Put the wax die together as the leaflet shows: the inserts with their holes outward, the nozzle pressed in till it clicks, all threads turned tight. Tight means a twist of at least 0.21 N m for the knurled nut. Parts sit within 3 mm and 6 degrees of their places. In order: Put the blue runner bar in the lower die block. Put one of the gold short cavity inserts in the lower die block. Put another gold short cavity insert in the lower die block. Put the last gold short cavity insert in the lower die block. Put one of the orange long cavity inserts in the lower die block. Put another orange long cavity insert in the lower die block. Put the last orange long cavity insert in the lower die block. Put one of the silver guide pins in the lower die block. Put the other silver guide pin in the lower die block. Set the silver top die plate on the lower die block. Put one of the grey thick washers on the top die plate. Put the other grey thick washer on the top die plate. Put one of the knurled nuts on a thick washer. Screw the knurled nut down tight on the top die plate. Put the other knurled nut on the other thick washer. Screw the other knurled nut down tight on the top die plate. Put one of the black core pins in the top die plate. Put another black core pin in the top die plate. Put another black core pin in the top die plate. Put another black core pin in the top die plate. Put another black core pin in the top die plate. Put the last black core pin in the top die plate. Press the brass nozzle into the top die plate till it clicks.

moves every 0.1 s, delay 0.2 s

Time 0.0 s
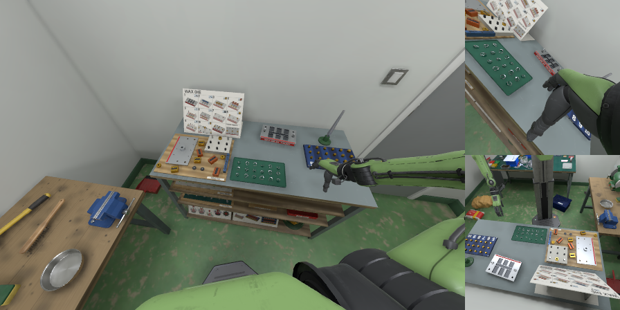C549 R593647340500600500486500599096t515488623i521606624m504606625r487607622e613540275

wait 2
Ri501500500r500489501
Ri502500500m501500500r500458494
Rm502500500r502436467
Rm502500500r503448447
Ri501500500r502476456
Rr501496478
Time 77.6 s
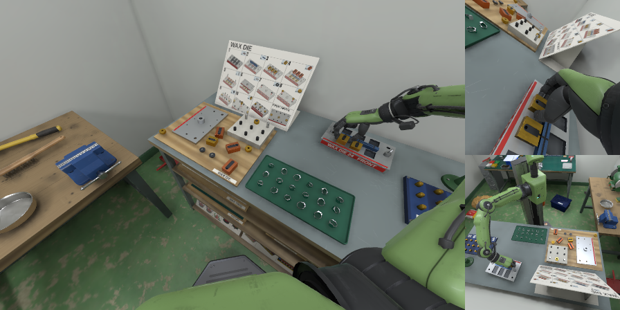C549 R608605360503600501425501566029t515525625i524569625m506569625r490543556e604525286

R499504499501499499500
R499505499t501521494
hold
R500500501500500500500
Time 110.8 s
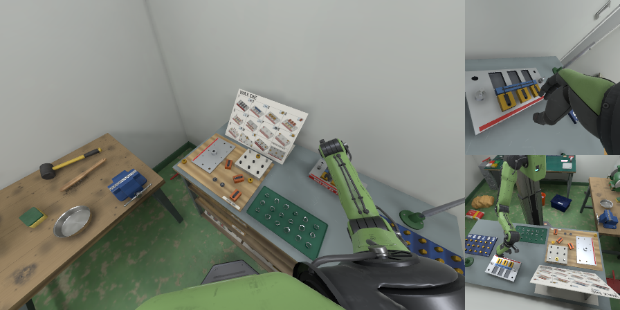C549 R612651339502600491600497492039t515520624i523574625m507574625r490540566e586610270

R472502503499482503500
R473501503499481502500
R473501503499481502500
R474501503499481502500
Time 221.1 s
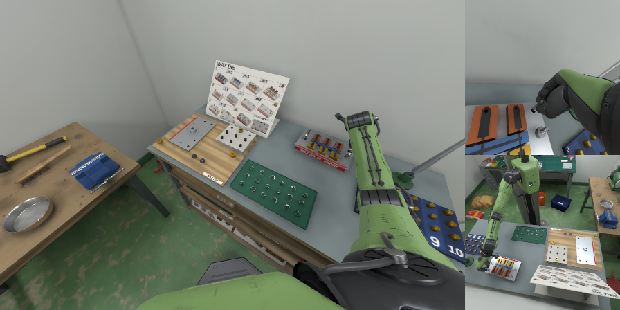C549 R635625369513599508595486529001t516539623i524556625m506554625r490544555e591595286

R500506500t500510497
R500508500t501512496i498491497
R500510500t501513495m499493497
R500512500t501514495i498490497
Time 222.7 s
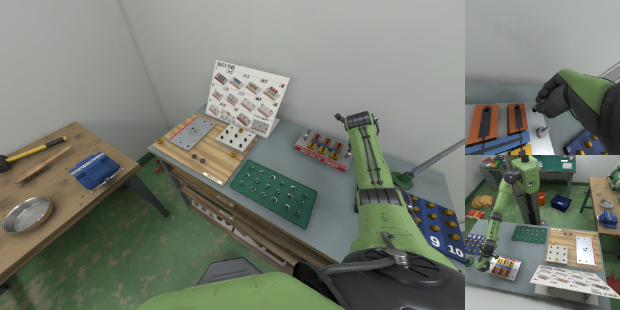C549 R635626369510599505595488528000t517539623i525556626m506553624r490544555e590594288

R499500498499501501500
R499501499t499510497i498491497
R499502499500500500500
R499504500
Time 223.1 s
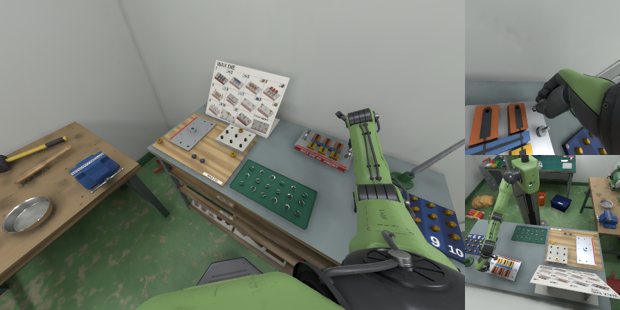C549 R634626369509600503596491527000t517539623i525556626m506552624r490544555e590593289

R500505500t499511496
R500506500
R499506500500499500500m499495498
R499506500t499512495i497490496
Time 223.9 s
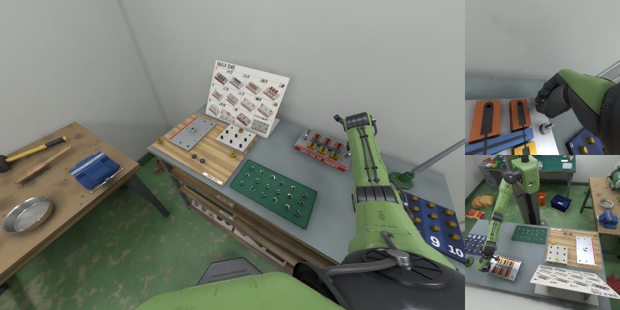C549 R634630369509600504596491528000t516540623i525555626m506553625r490544555e589595288

hold
hold
Rt500512496i497491497
Rt500505499i499496499m500498499
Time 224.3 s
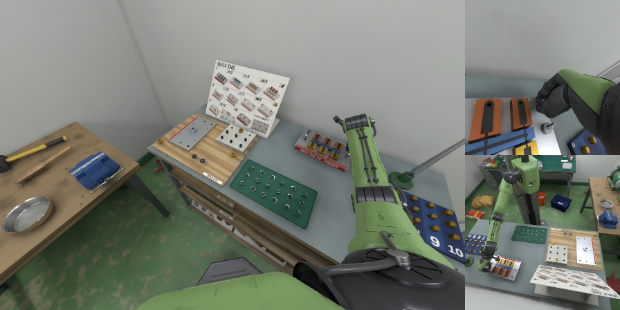C549 R634631369508600504596491528000t516540623i525555626m505552625r490544555e589595288

Rt500499500i500501500m500501500
Rt500498500i500502500m500502500
R500502500t500497500i500503500m500503500
Rt500496500i500504500m500504500
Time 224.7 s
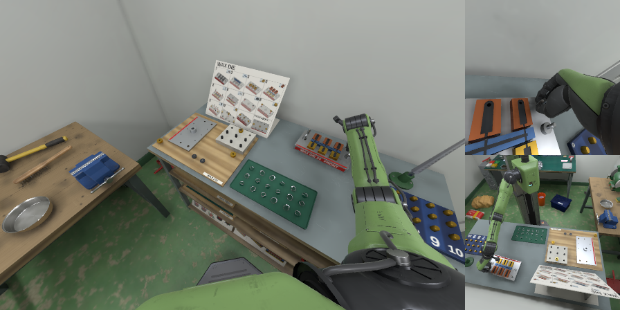C549 R634631369508600504596491528002t516538624i526557626m505554625r490544555e589595288

Rt499492500i500508499m500511501r500498504
Rt499492501i499507499m501512501r500499505
Rt499491501i498505500m501508501r500499505
Rt499493501i498501500m501502500r500499506
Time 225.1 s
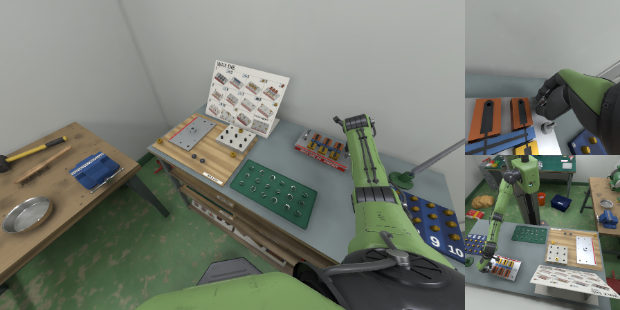C549 R634631369508600504596491528016t516533624i526564625m506563625r490542558e589595288

Rt499493501i499499500m500499500
Rr500499504
Rm500499500r500499503
hold
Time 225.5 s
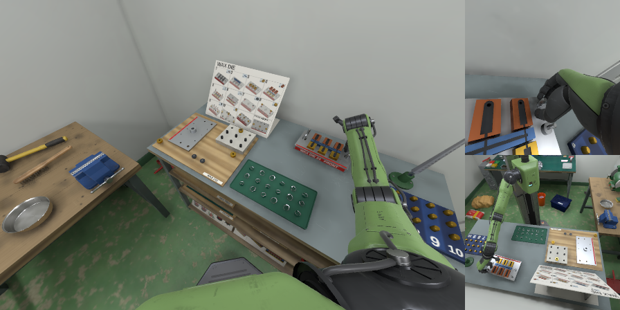C549 R634631369508600504596491528022t515527624i524565625m506565625r490541565e589595288

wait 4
R500498500t500498500e500497499
R500493500e500492499
R500486500t500501500e501486498
R500480499t500504500e501482499
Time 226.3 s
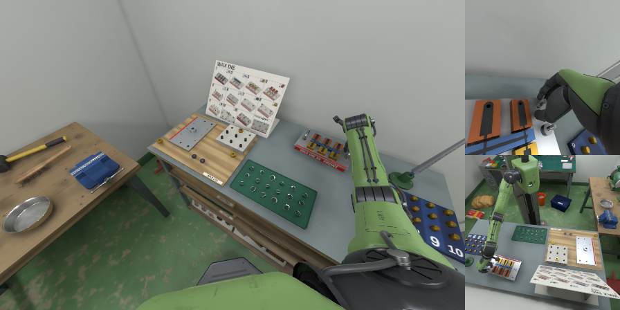C549 R634631369508600504596491528024t515525625i524565625m506565625r490540566e589594288

R500476499e501479499
R500474500e501478500
R500476500e500478500
R499477500500499500500e500478500
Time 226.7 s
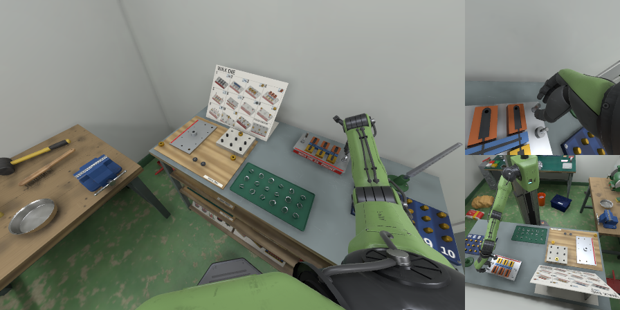C549 R634630369509600504596491528021t515528624i524565625m506565625r490540566e589594288

R499478500e500478499
R499476500e500477500
R500477499e500477500
R500476500e500476500
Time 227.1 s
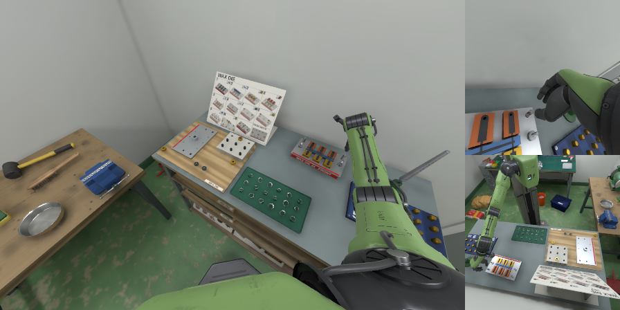C549 R634630369509600504595490528021t515529624i524565625m506565625r490540566e589594288

R500477499e500476500
R500476500e500476500
R500476499e500476500
R500474500e500476500
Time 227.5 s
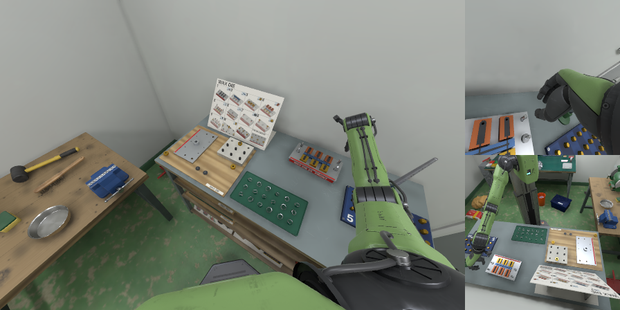C549 R634630369509600504595490528021t515529624i524565625m506565625r490540566e589594288

R500475500e500476500
R500476500e500477500
R500478499e500478500
R499477499e500478500
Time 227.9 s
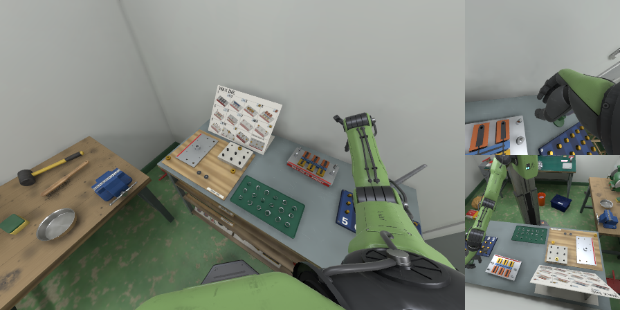C549 R634630369509600504595490528021t515529624i524565625m506565625r490540566e589594288

R499477500e500477500
R500476500e500477500
R500476500e500477500
R500476499e500477500
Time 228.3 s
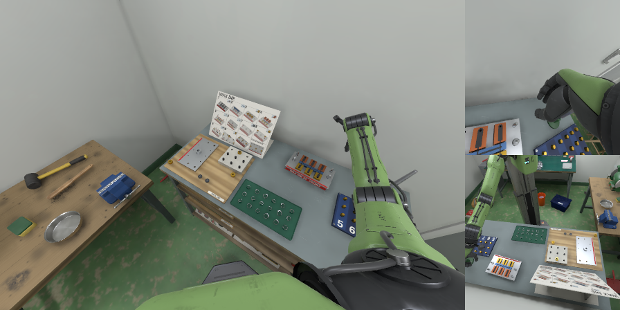C549 R634630369509600504595490528021t515529624i524565625m506565625r490540566e589594288

R500479500e500477500
R500484499e499479499
R500489500e499486500
R499494500e500493500
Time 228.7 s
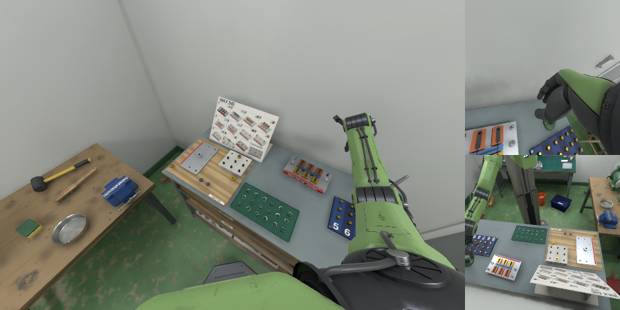C549 R634631369509600504595490528021t515529624i524565625m506565625r490540566e589594288

hold
hold
hold
hold
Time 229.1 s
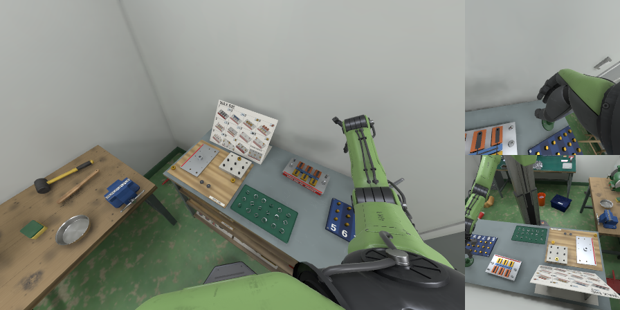C549 R634632369509600504595491529021t515529624i524565625m506565625r490540566e589595287

R499502496500503501500
R497507492500507503500
R494512489500511504500
R492515486499513505500
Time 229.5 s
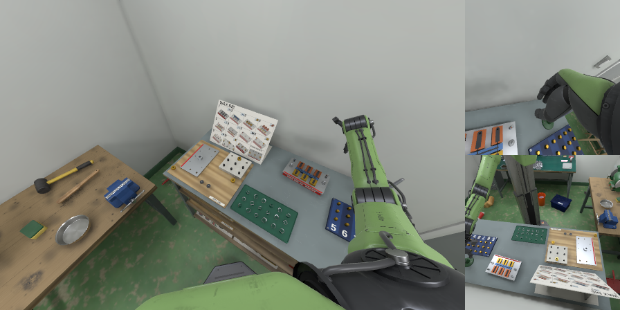C549 R634633367507600503597492524021t515529624i524565625m506565625r490540566e589596287

R491517483499515505500
R490519481499517505500
R490520479499519504500
R490521479499519504500
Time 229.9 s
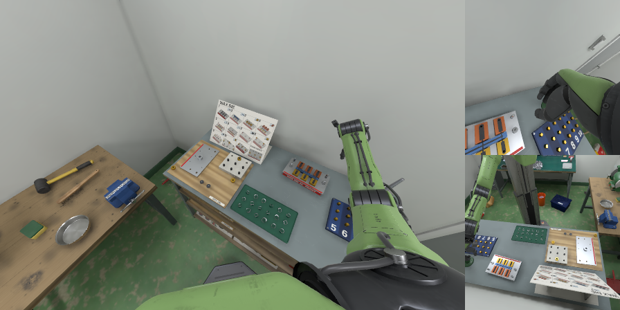C549 R630640361501600502600499504021t515529624i524565625m506565625r490540566e587598286

R489520479499519503500
R489521479499519502500
R488521478498519502500
R488521478498519501500
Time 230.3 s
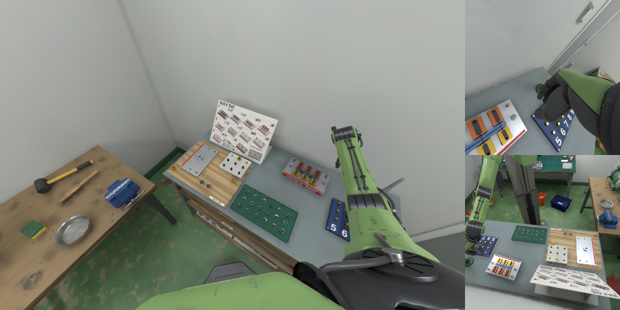C549 R625649353497600501597503477021t515529624i524565625m506565625r490540566e585602285

R488521478498519500500
R488522478498519499500
R488521478498519499500
R487522477498518498500
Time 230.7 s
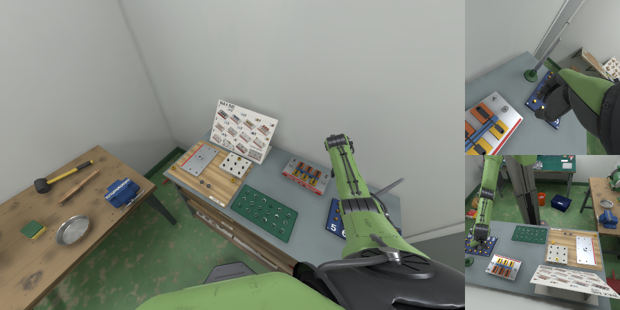C549 R621658344496600500587503452021t515529624i524565625m506565625r490540566e582605283

R486522476498518497500
R486522476498518496500
R486522477498518496500
R487522477497517496500
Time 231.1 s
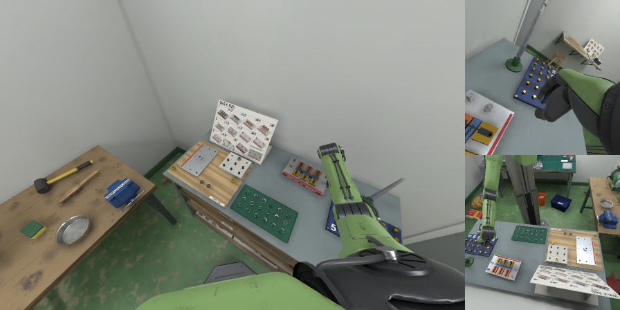C549 R615667334500600498572499431021t515529624i524565625m506565625r490540566e579609281

R488519480498515496500
R490515483498512496500
R492511487499509497500
R495507491499506498500
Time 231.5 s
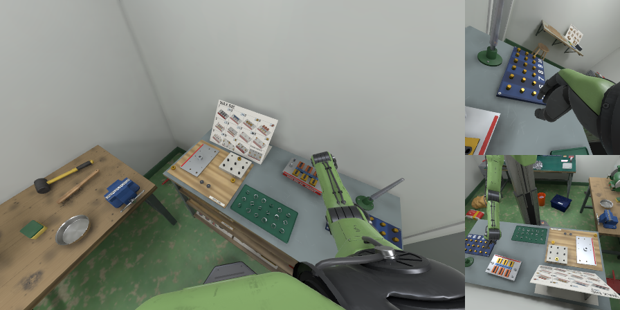C549 R610675326506600495555492417021t515529624i524565625m506565625r490540566e575612280

R497503496499503499500
R499501499
R500500500500500500500
hold
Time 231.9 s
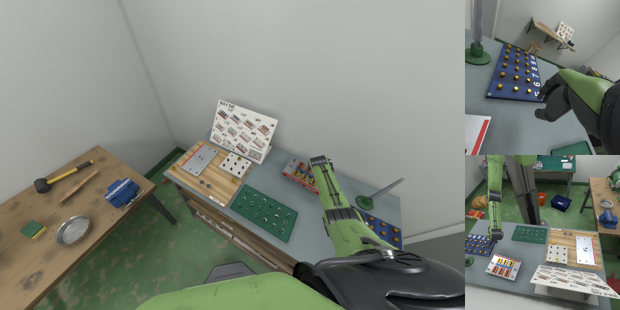C549 R609677323507600493550490414021t515529624i524565625m506565625r490540566e574613280

hold
B500500505
B500500513
B500500524
R498499501 B500500534
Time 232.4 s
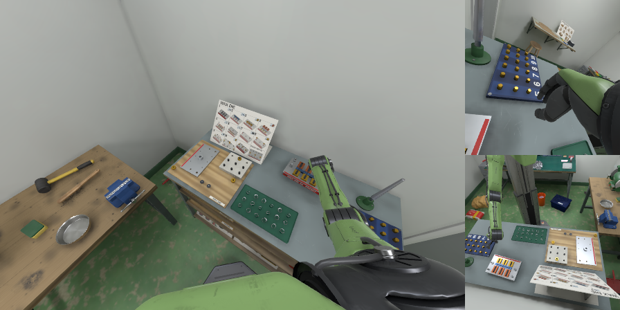C549 R609677323507600493550490414021t515529624i524565625m506565625r490540566e574613280

B500500543
B500500552
R499500500 B500500560
B500500567
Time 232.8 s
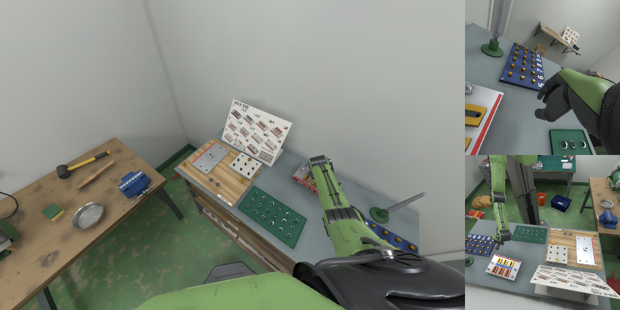C549 R609677324507600493550491414021t515529624i524565625m506565625r490540566e574613280

B500500572
B500500578
B500500582
B500500585
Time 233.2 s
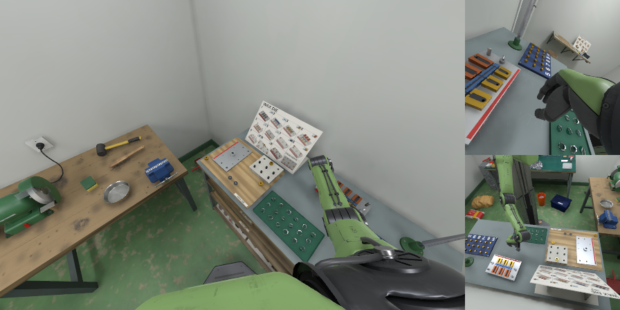C549 R609677324507600493550491414021t515529624i524565625m506565625r490540566e574613280

R499499500 B500500586
B500500587
B500500586
B500500584
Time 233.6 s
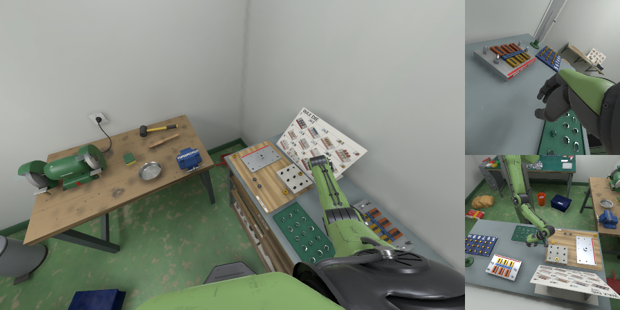C549 R609677324507600493550491414021t515529624i524565625m506565625r490540566e574613280

B500500581
B500500577
B500500571
B500500565
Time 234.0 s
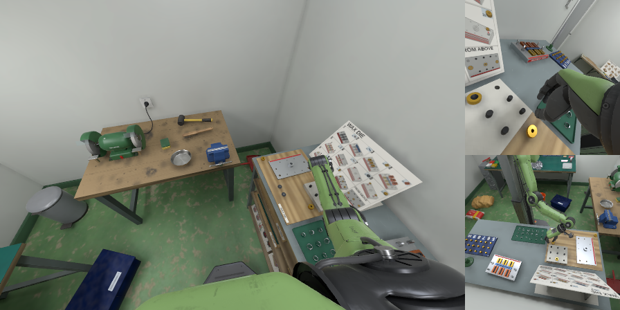C549 R609677323507600493550490414021t515529624i524565625m506565625r490540566e574613280

B500500557
B500500549
R501501500 B500500540
B500500531
